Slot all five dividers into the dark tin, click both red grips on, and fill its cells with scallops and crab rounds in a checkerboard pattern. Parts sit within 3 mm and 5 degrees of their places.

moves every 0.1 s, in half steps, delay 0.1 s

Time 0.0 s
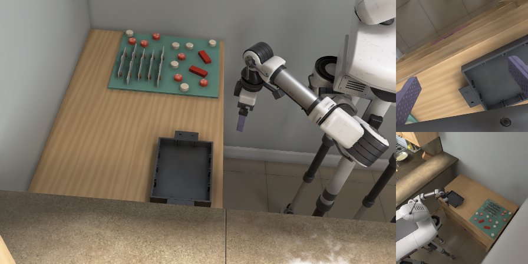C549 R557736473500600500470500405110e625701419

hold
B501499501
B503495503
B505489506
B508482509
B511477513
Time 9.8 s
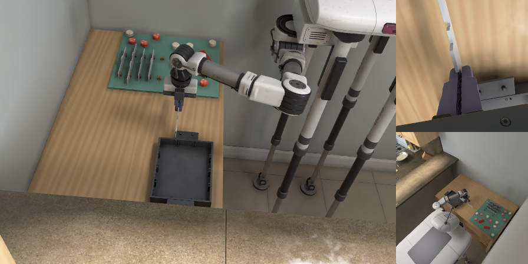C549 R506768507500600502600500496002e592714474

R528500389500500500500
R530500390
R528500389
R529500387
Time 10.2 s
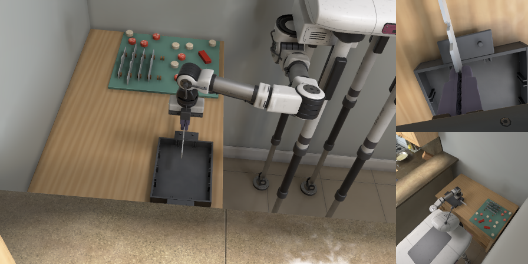C549 R512768485500600503600500496002e602717473

R528500389
R526506401
R521514419
R513522443
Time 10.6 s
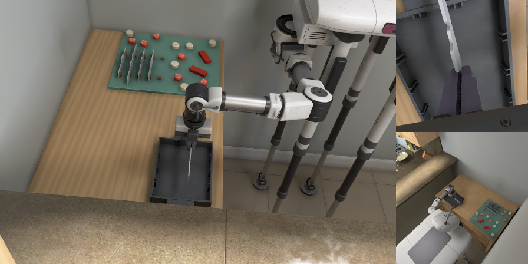C549 R518769463500600503600500496002e608718472

R507524464
R503520484
R502514494
hold
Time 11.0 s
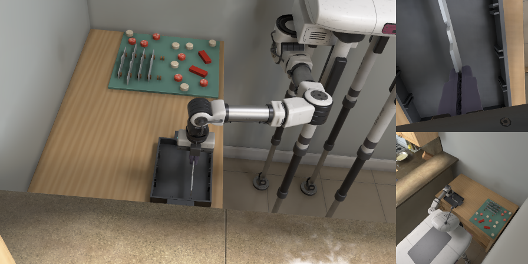C549 R520773454500600503600500496002e609721472

hold
hold
R499500502
R499504502503500499500
R499508504
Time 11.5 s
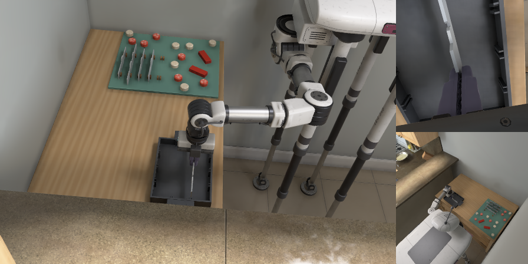C549 R520774454500600503600500496002e609721472

R499512504503500499500
R499510504
R499508502502500501500
R500506500
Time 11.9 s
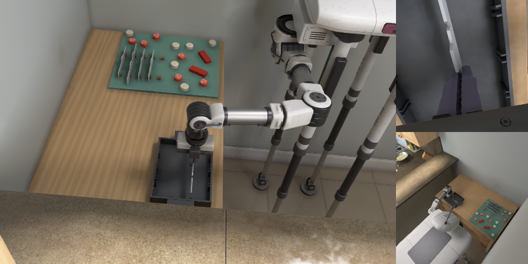C549 R520776455501600504600499496002e608723472

R500508500
R501508498
R501508498
R501508498
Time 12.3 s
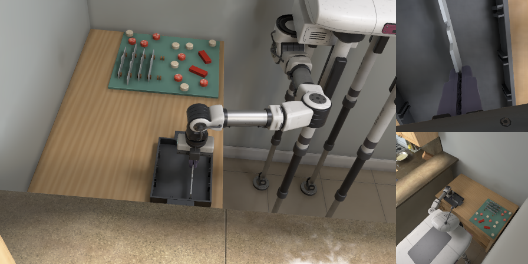C549 R520778455501600505600499496002e608724472

R500510500
R500512500498500499500
R499512502496500499500
R501512503496500501500
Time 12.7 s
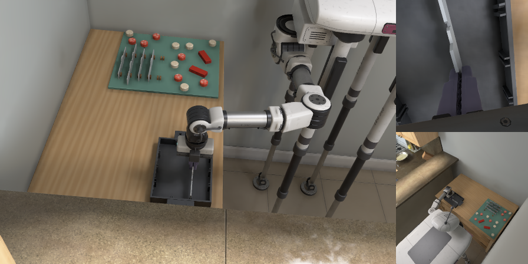C549 R520781455501600504600499496002e608725471

R501512503496500501500
R502512501
R500510500
R500510500
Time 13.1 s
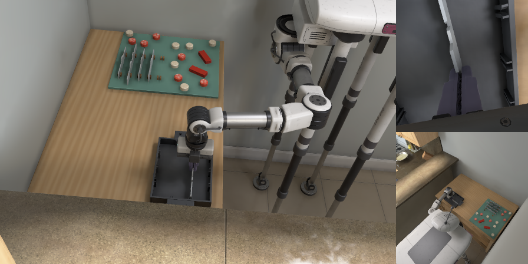C549 R520783455501600502600499496002e609725471

R500512500
R500512500
R500512500
hold
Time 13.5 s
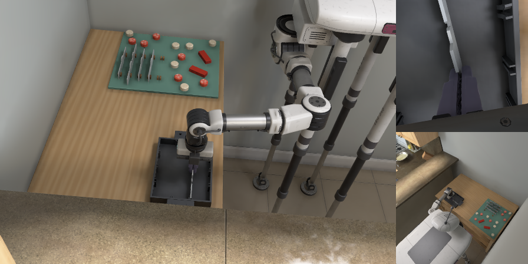C549 R520785455501600502600499496002e609726471

hold
hold
R500502500500500500511
hold
hold
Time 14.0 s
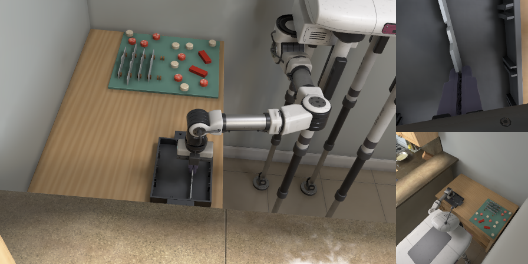C549 R520786455501600501600499496005e609727471

hold
R500496500
R500488500
R500474500
R499458502
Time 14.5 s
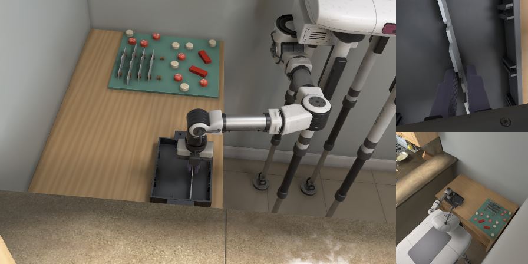C549 R520785455501600501600499496013e609726471

R495446509
R488446526
R477456547
R465474573
